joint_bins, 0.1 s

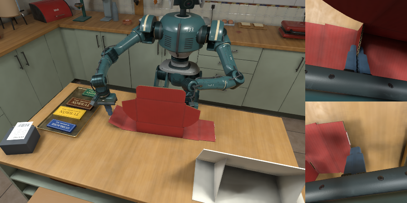R joints 67 34 -59 59 72 -92 14, 585 -281 46, -1 13 -99, 9 -99 -13, 0. L joints 58 26 -62 89 42 -89 55, 570 126 51, 38 2 -92, 6 -100 0, 2. Torso joints 420. Base. Camera 1299 158 778, -75 -21 -63, -27 96 0

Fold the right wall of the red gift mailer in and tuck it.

125 128 137 122 141 128 121 1 128 128 128 128 128 128 128 0 128 128 128 128
